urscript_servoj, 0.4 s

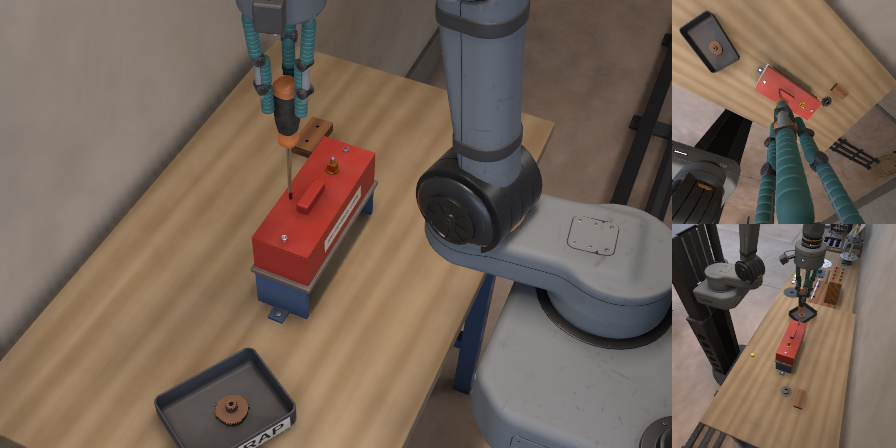R joints -5 19 0 100 -28 94 -119, 482 -55 343, 0 0 -100, 97 -24 0, 31. Torso joints 803. Base. Camera 70 694 1059, 28 -61 -74, -91 -42 0
servoj([-0.0839, 0.3329, 0.0071, 1.7528, -0.4970, 1.6490, -2.0720])
rq_move(194)
set_torso([0.803])
set_base([0.000, 0.000, 0.0000])

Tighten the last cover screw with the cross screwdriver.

servoj([-0.0368, 0.1226, -0.0087, 1.7779, -0.4945, 1.6366, -2.6378])
rq_move(216)
set_base([0.000, 0.000, 0.0002])
